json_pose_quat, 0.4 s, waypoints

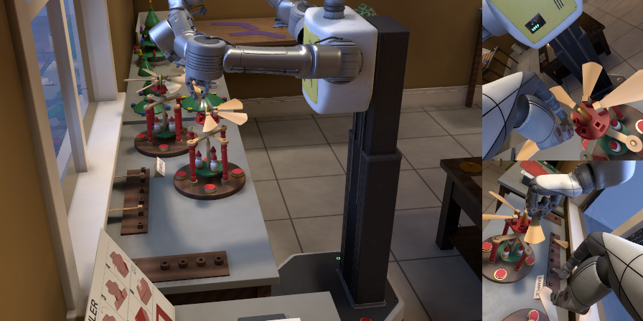R 544 -260 371, 0 0 -100, 35 94 0, 10, tips 16 32 134, 17 69 136, 7 47 80, -11 44 71. L 486 -48 321, 5 -4 -100, 99 14 4, 1, tips 17 -39 134, 17 -64 135, 7 -48 68, -11 -47 60. Base. Camera 543 1747 1015, -9 -88 -47, -99 12 -2
{"right": {"position": [0.544, -0.260, 0.371], "rotation": [0.002, -0.175, -0.985, 0.000], "gripper": 0.010, "thumb": [0.016, 0.032, 0.134], "index": [0.017, 0.069, 0.136], "middle": [0.007, 0.047, 0.080], "ring": [-0.011, 0.044, 0.071]}, "left": {"position": [0.486, -0.048, 0.321], "rotation": [0.031, 0.654, 0.756, 0.000], "gripper": 0.001, "thumb": [0.017, -0.039, 0.134], "index": [0.017, -0.064, 0.135], "middle": [0.007, -0.048, 0.068], "ring": [-0.011, -0.047, 0.060]}, "base": [0.000, 0.000, 0.000]}

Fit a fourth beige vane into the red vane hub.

{"right": {"rotation": [0.000, -0.174, -0.985, -0.003], "gripper": 0.009}, "left": {"position": [0.464, -0.057, 0.300], "rotation": [0.033, 0.704, 0.709, -0.004], "gripper": 0.000, "thumb": [0.017, -0.049, 0.130], "index": [0.018, -0.055, 0.132]}, "base": [0.000, 0.001, -0.001]}
